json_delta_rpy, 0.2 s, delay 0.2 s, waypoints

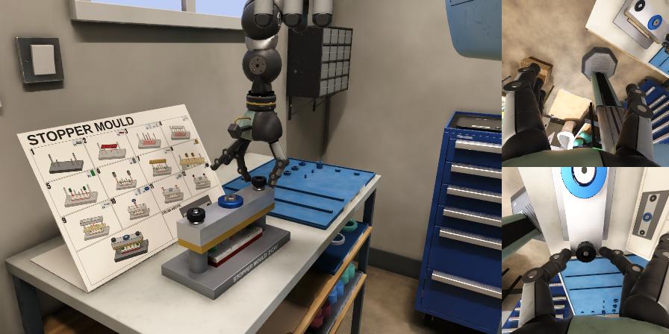R 454 -123 145, 1 -1 -100, 92 -40 1, 43, tips 0 -31 145, 23 103 129, 0 29 146, -23 102 129. L 372 241 446, 0 0 -100, 0 -100 0, 126, tips 0 76 145, 23 -74 147, 0 -74 147, -23 -74 147. Base. Camera 355 640 418, 15 -94 -31, -99 -15 1

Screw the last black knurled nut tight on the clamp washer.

{"right": {"position": {"x": 0.4, "y": -0.7, "z": -0.4}, "rotation": {"roll": 0.1, "pitch": 0.0, "yaw": -0.1}, "grip": 0.20, "thumb": {"thumb_x": 0.0, "thumb_y": 9.5, "thumb_z": 0.0}, "index": {"index_x": 0.0, "index_y": 0.8, "index_z": -0.8}, "middle": {"middle_x": 0.0, "middle_y": -8.5, "middle_z": 1.0}, "ring": {"ring_x": 0.0, "ring_y": 1.0, "ring_z": -1.0}}, "left": {"position": {"x": 0.2, "y": -0.4, "z": 0.1}, "rotation": {"roll": 0.0, "pitch": -0.1, "yaw": 0.0}}, "base": {"forward": -0.2, "left": -0.2, "turn_left": 0.0}}
